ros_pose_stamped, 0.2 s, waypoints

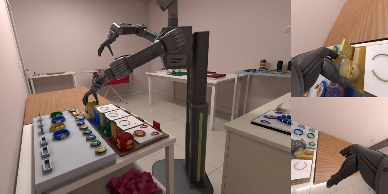R 531 -166 375, 0 0 -100, 100 0 0, 81, tips 13 -10 103, 18 89 104, 3 90 105, -11 90 102, -24 88 86. L 616 27 54, 0 0 -100, -99 17 0, 69, tips 12 2 105, 18 -79 106, 3 -80 105, -11 -75 102, -23 -75 92. Base. Camera 212 1087 378, 3 -96 -27, -100 -2 -5
right_pose: {position: {x: 0.5309, y: -0.1662, z: 0.3745}, orientation: {x: -0.708, y: -0.707, z: 0.001, w: 0.001}}
right_gripper: {position: 0.0806}
right_thumb: {thumb_x: 0.0125, thumb_y: -0.0103, thumb_z: 0.1033}
right_index: {index_x: 0.0178, index_y: 0.0890, index_z: 0.1043}
right_middle: {middle_x: 0.0033, middle_y: 0.0896, middle_z: 0.1053}
right_ring: {ring_x: -0.0106, ring_y: 0.0899, ring_z: 0.1022}
right_little: {little_x: -0.0237, little_y: 0.0878, little_z: 0.0858}
left_pose: {position: {x: 0.6157, y: 0.0266, z: 0.0542}, orientation: {x: -0.645, y: 0.764, z: 0.002, w: 0.001}}
left_gripper: {position: 0.0693}
left_thumb: {thumb_x: 0.0124, thumb_y: 0.0023, thumb_z: 0.1046}
left_index: {index_x: 0.0179, index_y: -0.0793, index_z: 0.1055}
left_middle: {middle_x: 0.0030, middle_y: -0.0799, middle_z: 0.1052}
left_ring: {ring_x: -0.0105, ring_y: -0.0749, ring_z: 0.1018}
left_little: {little_x: -0.0231, little_y: -0.0751, little_z: 0.0917}
base: {forward: 0.0000, left: 0.0000, turn_left: 0.000}

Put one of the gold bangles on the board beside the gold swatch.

right_pose: {position: {x: 0.5309, y: -0.1663, z: 0.3746}, orientation: {x: -0.708, y: -0.707, z: 0.001, w: 0.000}}
left_pose: {position: {x: 0.6168, y: 0.0258, z: 0.0431}, orientation: {x: -0.642, y: 0.767, z: 0.002, w: -0.006}}
left_gripper: {position: 0.0547}
left_thumb: {thumb_x: 0.0126, thumb_y: -0.0137, thumb_z: 0.1056}
left_index: {index_x: 0.0170, index_y: -0.0702, index_z: 0.1063}
left_middle: {middle_x: 0.0031, middle_y: -0.0758, middle_z: 0.1052}
left_ring: {ring_x: -0.0105, ring_y: -0.0724, ring_z: 0.1019}
left_little: {little_x: -0.0235, little_y: -0.0765, little_z: 0.0917}
base: {forward: 0.0000, left: 0.0002, turn_left: -0.001}
